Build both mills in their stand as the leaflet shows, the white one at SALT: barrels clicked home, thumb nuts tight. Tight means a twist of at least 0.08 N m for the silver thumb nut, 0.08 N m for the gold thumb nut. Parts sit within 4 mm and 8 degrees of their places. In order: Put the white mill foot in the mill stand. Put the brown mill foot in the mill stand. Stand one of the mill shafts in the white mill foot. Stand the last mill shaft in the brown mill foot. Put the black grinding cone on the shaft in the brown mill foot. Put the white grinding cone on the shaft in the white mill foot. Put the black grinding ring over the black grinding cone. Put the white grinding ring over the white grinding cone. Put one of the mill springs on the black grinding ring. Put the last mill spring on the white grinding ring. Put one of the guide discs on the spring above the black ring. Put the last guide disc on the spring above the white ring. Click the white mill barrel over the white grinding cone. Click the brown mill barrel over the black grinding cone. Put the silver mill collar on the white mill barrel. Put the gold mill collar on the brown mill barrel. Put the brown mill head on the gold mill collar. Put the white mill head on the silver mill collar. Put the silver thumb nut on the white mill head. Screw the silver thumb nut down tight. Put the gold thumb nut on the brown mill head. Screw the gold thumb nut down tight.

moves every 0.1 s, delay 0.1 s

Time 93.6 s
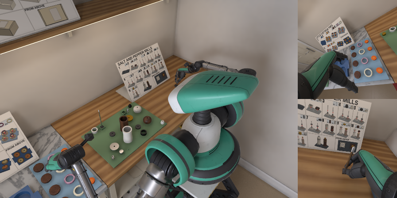C541 R549733574463590477449501586000t515540625i516556625m507544565r490542557l478542552e634677501 L412696368499600500588501453096t515512623i521394624m504394625r487393622l472396602e469713316

R545494525500496499500
R547495522500495499500
R548496519500495499500
R548496516500496499500
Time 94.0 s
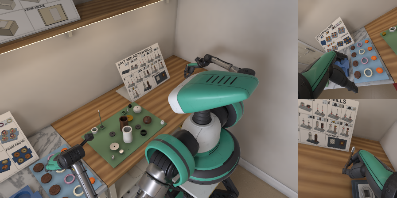C541 R568731585466591475444502583000t515540625i516556625m507544565r490542557l478542552e632677502 L412696368499600500588501453096t515512623i521394624m504394625r487393622l472396602e469713316

R548496513500496499500
R546498509500496499500
R533503505499497499500
R518506502
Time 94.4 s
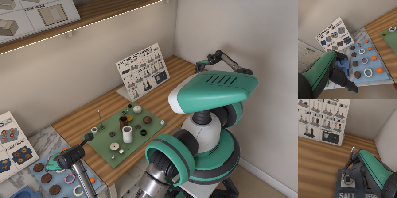C541 R588729591468591473439502579000t515540625i516556625m507544565r490542557l478542552e630678504 L412696368499600500588501453096t515512623i521394624m504394625r487393622l472396602e469713316

R507505501500499500500
hold
hold
R500499500
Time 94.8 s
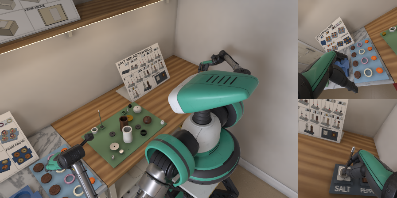C541 R593731592469591472437502578000t515540625i516556625m507544565r490542557l478542552e628679505 L412696368499600500588501453096t515512623i521394624m504394625r487393622l472396602e469713316

hold
hold
hold
R498501499501501495500
R495503499501502489500
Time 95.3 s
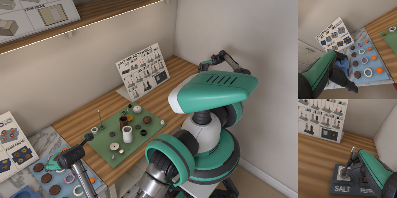C541 R593731592469591472438503578000t515540625i516556625m507544565r490542557l478542552e628679505 L412696368499600500588501453096t515512623i521394624m504394625r487393622l472396602e469713316

R494503499502502487500
R494503500502502487500
R494503500502502487500
R494504500502501488500
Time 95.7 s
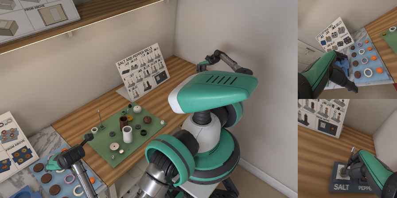C541 R591733592486596475441512580000t515540625i516556625m507544565r490542557l478542552e630678504 L412696368499600500588501453096t515512623i521394624m504394625r487393622l472396602e469713316

R497505500501501493500
R498505499
R497504499
R496502499
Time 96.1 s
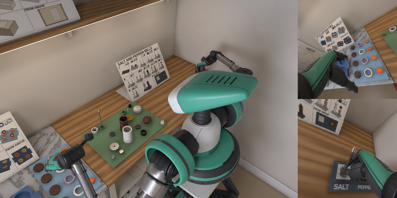C541 R590735591494597477444516581000t515540625i516556625m507544565r490542557l478542552e630678504 L412696368499600500588501453096t515512623i521394624m504394625r487393622l472396602e469713316

R498503499500500504500
R503504500499500508500
R509505501498500512500
R511506502498500515500
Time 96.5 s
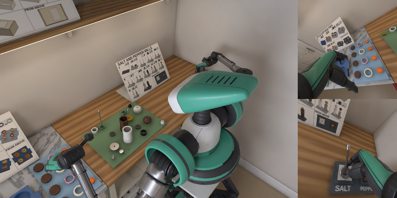C541 R590737591487596476442513581000t515540625i516556625m507544565r490542557l478542552e630678504 L412696368499600500588501453096t515512623i521394624m504394625r487393622l472396602e469713316

R510507502498500515500i501493498r500501500
R508506501498500512500
R504503500499500507500
hold
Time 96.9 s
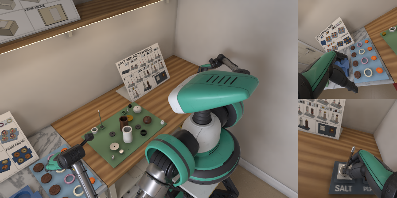C541 R593739592470591473441504581000t515540625i516557626m507544565r490542557l478542552e628681505 L413696368499600500588501453096t515512623i521394624m504394625r487393622l472396602e469713316

R500501500
hold
hold
hold
Rt501505498i501496499
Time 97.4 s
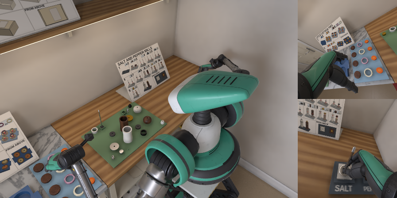C541 R593739592468591473441503581000t515540625i516557626m507544565r490542557l478542552e628681505 L412696368499600500588501453096t515512623i521394624m504394625r487393622l472396602e469713316

Rt500501500i500500501
Rt500499500i500501500
Rt500498500i500501499
Rt500498500i500502499
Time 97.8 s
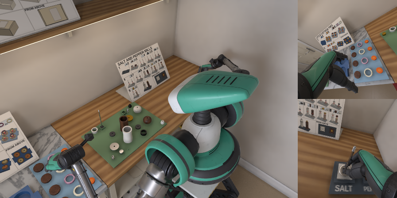C541 R593739592468591473441503581000t515539625i516558626m507544565r490542557l478542552e628681505 L412696368499600500588501453096t515512623i521394624m504394625r487393622l472396602e469713316

Rt500497500i499503500
Rt500490500i499508500m500499503r500499502l500499501
Rt500488500i499509500m500498504r500497504l501497503
Ri499506500m500497505r500497504l501498504
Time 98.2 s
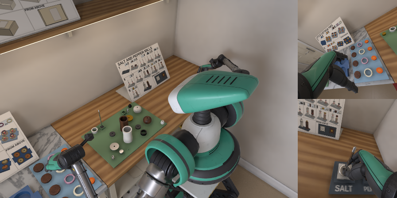C541 R593739592468591473441503581006t515533625i515564626m507544566r490542559l478541553e628681505 L412696368499600500588501453096t515512623i521394624m504394625r487393622l472396602e469713316

Rt500496499i500502500m499500505r500499505l501498503
Rr500501504l500501504
Rm499502503r500501503l500500503
R500493500m500500502r500500502l500500503
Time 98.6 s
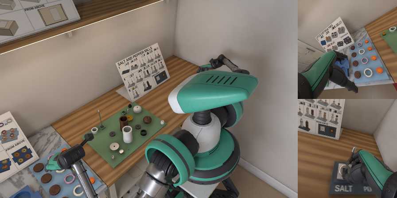C541 R593739592468591473441503581014t515526624i515568626m506543572r490540564l479539558e628681505 L412696368499600500588501453096t515512623i521394624m504394625r487393622l472396602e469713316

R500482500m500501502
R501467500r500500501
R500453500
R497445498
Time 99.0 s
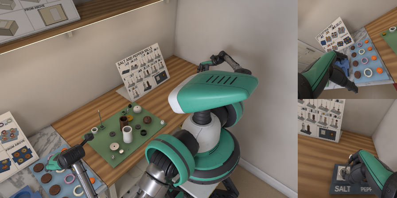C541 R593730592468591473441503581014t515526624i515568626m506544574r490540566l479539560e629679504 L412696368499600500588501453096t515512623i521394624m504394625r487393622l472396602e469713316

R492444497
R482449495500498500500
R469457491500497500500
R458469488500497500500
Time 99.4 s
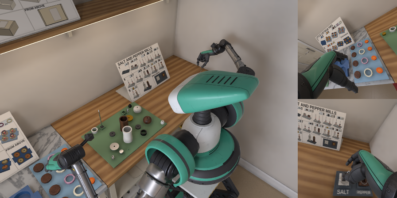C541 R588707590469591473440503580014t515526624i515568626m506544574r490540566l479539560e630676504 L413696368499600500588501453096t515512623i521394624m504394625r487393622l472396602e469713316

R450483485499496501500
R446495484500496501500
R445503483500496501500
R446506484500496501500
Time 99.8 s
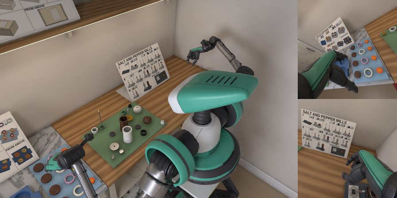C541 R570701585470591471436503577014t515526624i515568626m506544574r490540566l479539560e629675504 L412696368499600500588501453096t515512623i521394624m504394625r487393622l472396602e469713316

R446507484500496501500
R445507483500496501500
R445507483500496500500e483503510
R446507482500496500500e481503510
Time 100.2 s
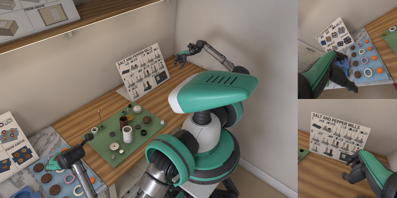C541 R544704577471591469431502572014t515526624i515568626m506544574r490540566l479539560e625677507 L412696368499600500588501453096t515512623i521394624m504394625r487393622l472396602e469713316

R446506481500497501500e480503510
R447508480500497501500e480503509
R448507478e479504509
R449508476
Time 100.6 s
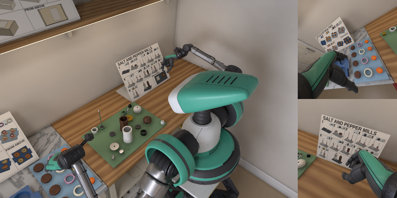C541 R522707568472590468428502569014t515526624i515568626m506544574r490540566l479539560e616679512 L412696368499600500588501453096t515512623i521394624m504394625r487393622l472396602e469713316

R450509474500499500500
R451509472
R452509471501500501500
R453510469501502501500
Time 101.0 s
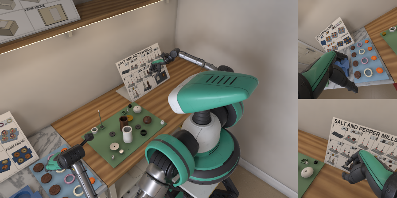C541 R503711559473590467427503568014t515526624i515568626m506544574r490540566l479539560e606681515 L412696368499600500588501453096t515512623i521394624m504394625r487393622l472396602e469713316

R455510467500503501500e477502504
R456510465500503501500e477501503
R457509463501503501500
R459511461500504500500
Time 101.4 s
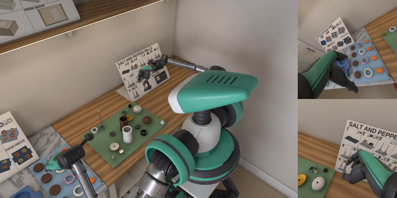C541 R482716543471590469429502571014t515526624i515568626m506544574r490540566l479539560e596682517 L412696368499600500588501453096t515512623i521394624m504394625r487393622l472396602e469713316

R460511461500505500500
R462512459500506501500
R463512458501506501500e469503498
R464512457501506500500
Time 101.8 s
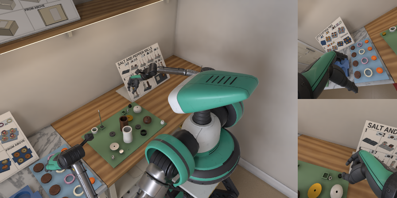C541 R465720526468590471435501576014t515526624i515568626m506544574r490540566l479539560e583685517 L412696368499600500588501453096t515512623i521394624m504394625r487393622l472396602e469713316

R464510457500507500500
R465511456500507501500
R465512456500507501500
R465512456500507501500e457505483
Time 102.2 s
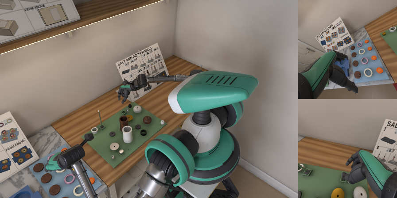C541 R450725508465590474442501582014t515526624i515568626m506544574r490540566l479539560e568687514 L412696368499600500588501453096t515512623i521394624m504394625r487393622l472396602e469713316

R465512456500507500500e456503480
R465511457501507500500e456504476
R466512457501507500500e457506472
R470509462501506501500e463504472
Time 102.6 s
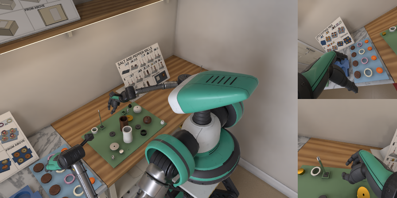C541 R435731490463590478451501587014t515526624i515568626m506544574r490540566l479539560e549689506 L412696368499600500588501453096t515512623i521394624m504394625r487393622l472396602e469713316

R477507471500504501500
R487504483500502501500
R495502493500501500500
hold
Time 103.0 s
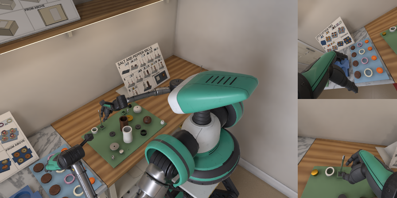C541 R426733479461590480455500589014t515526624i515568626m506544574r490540566l479539560e537691496 L412696368499600500588501453096t515512623i521394624m504394625r487393622l472396602e469713316

hold
hold
hold
R499507498
R497514496
